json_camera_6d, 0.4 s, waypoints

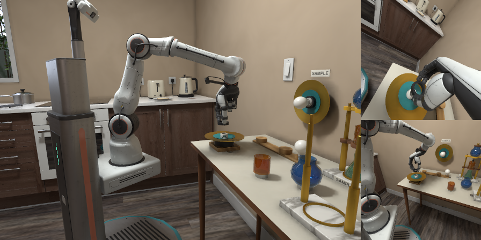R 215 0 1124, 3 98 19, 0 -19 98, 46, tips 20 31 176, 33 98 178, 8 100 178, -14 61 80, -31 60 72. Base. Camera 366, -3 -98 -19
{"arm": {"position": [0.215, 0.000, 1.124], "rotation": [-0.999, 0.032, 0.008, 0.002, -0.193, 0.981], "gripper": 0.046, "thumb": [0.020, 0.031, 0.176], "index": [0.033, 0.098, 0.178], "middle": [0.008, 0.100, 0.178], "ring": [-0.014, 0.061, 0.080], "little": [-0.031, 0.060, 0.072]}, "base": [0.000, 0.000, 0.000]}

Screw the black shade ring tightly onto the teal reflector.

{"arm": {"position": [0.214, 0.003, 1.125], "rotation": [-1.000, 0.022, 0.002, -0.003, -0.196, 0.981], "gripper": 0.032, "thumb": [0.022, 0.057, 0.171], "index": [0.032, 0.087, 0.175], "middle": [0.008, 0.087, 0.174], "ring": [-0.015, 0.061, 0.079], "little": [-0.030, 0.059, 0.072]}, "base": [0.000, 0.000, 0.000]}
